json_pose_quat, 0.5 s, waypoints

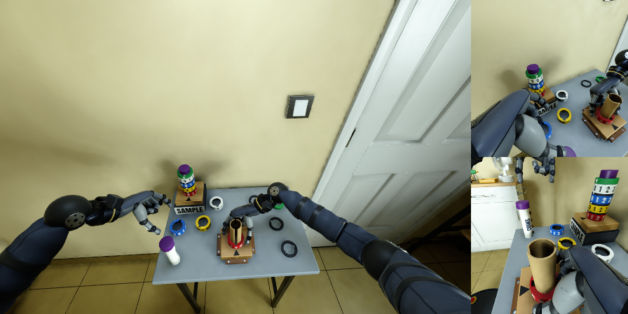R 448 -23 47, -54 26 -80, 43 90 0, 50, tips 15 2 125, 15 92 125, 6 43 74, -10 40 64, -22 39 59. L 447 195 198, -10 -51 -86, -98 18 1, 50, tips 15 -3 125, 15 -91 125, 6 -44 74, -10 -40 66, -22 -39 60. Base. Camera 135 -4 685, 76 -4 -64, -6 -100 0
{"right": {"position": [0.448, -0.023, 0.047], "rotation": [0.308, -0.209, -0.925, -0.070], "gripper": 0.050, "thumb": [0.015, 0.002, 0.125], "index": [0.015, 0.092, 0.125], "middle": [0.006, 0.043, 0.074], "ring": [-0.010, 0.040, 0.064], "little": [-0.022, 0.039, 0.059]}, "left": {"position": [0.447, 0.195, 0.198], "rotation": [0.208, 0.619, -0.738, 0.170], "gripper": 0.050, "thumb": [0.015, -0.003, 0.125], "index": [0.015, -0.091, 0.125], "middle": [0.006, -0.044, 0.074], "ring": [-0.010, -0.040, 0.066], "little": [-0.022, -0.039, 0.060]}, "base": [0.000, 0.000, 0.000]}

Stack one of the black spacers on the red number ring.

{"right": {"position": [0.454, -0.076, 0.134], "rotation": [0.276, -0.353, -0.888, -0.109], "gripper": 0.051, "middle": [0.006, 0.044, 0.074], "ring": [-0.010, 0.040, 0.066]}, "left": {"position": [0.538, 0.039, 0.126], "rotation": [0.214, 0.663, -0.687, 0.205], "index": [0.015, -0.092, 0.126], "little": [-0.021, -0.039, 0.060]}}
